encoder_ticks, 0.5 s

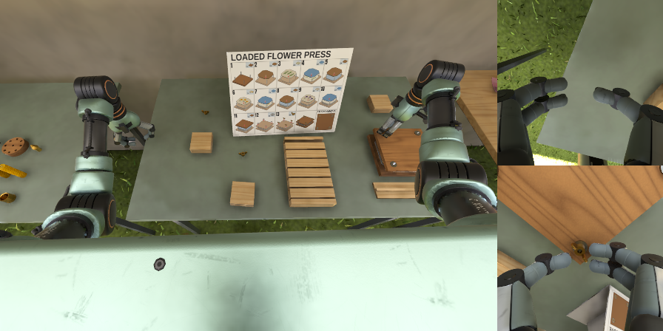R joints 36 34 58 27 -99 -152, 551 -524 79, 0 0 -100, -71 71 0, 21, tips 0 -19 129, 12 18 131, -12 19 131. L joints 25 21 83 20 -109 108, 534 376 72, 0 0 -100, 35 -94 0, 30, tips 0 24 130, 12 -23 131, -12 -23 131. Torso joints 742. Base. Camera 117 -2 682, 45 -1 -90, -3 -100 0
2458,2436,2713,2360,927,316,21,0,-19,129,12,18,131,-12,19,131,2334,2288,2996,2278,811,3276,30,0,24,130,12,-23,131,-12,-23,131,742,0,0,2048

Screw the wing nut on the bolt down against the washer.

2460,2426,2681,2349,955,112,21,0,-20,129,12,18,131,-12,18,130,2334,2288,2996,2279,811,3276,30,0,25,130,12,-23,131,-12,-23,131,742,0,0,2048
